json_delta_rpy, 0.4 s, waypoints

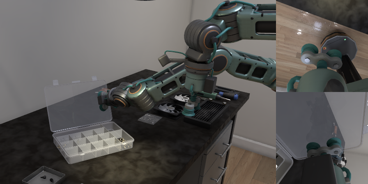R 731 -418 847, 30 -84 -46, 13 -44 89, 0. L 559 28 998, 0 -2 -100, -65 -76 2, 40. Camera 873 689 1297, -23 -91 -34, -97 22 7

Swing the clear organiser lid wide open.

{"right": {"position": {"x": 6.4, "y": -22.1, "z": -19.3}, "rotation": {"roll": 16.7, "pitch": 6.1, "yaw": 0.8}}, "left": {"position": {"x": -0.3, "y": -3.3, "z": -0.6}, "rotation": {"roll": 0.1, "pitch": 0.0, "yaw": 0.0}}}
